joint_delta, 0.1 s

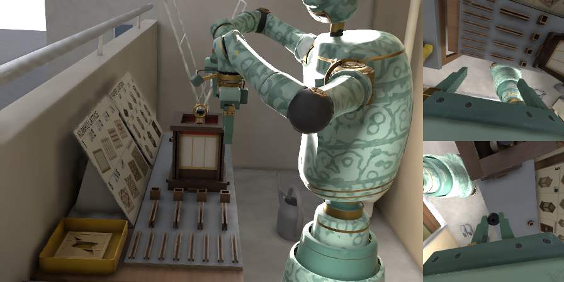R joints 128 49 -109 120 -104 100 -51, 422 -204 1031, 1 0 -100, 100 -4 1, 23. L joints 94 67 -66 125 151 -136 -67, 392 298 1044, 0 0 -100, 5 -100 0, 110. Torso joints 286. Base. Camera 397 1537 1415, 3 -95 -31, -100 -4 4

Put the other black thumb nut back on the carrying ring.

R514413522449543499314496 L500501501500500500499500 B500500500
